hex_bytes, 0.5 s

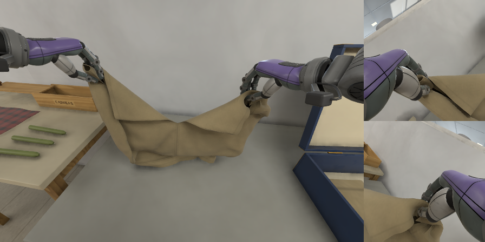R 180 184 371, -20 86 46, -39 -50 77, 3, tips 17 41 123, 21 59 124, 4 58 125, -13 56 121. L -230 142 391, 24 86 44, -46 51 -73, 0, tips 15 -43 123, 21 -57 125, 4 -56 124, -12 -53 122. Base. Head 3 36. Camera 537, 0 59 81, 100 0 0

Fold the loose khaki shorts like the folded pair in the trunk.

81E7B881A82A8057DAFFF8008008008008008008008008008008008008228528137CC811832FFC800800800800800800800800800800800800800800800800800
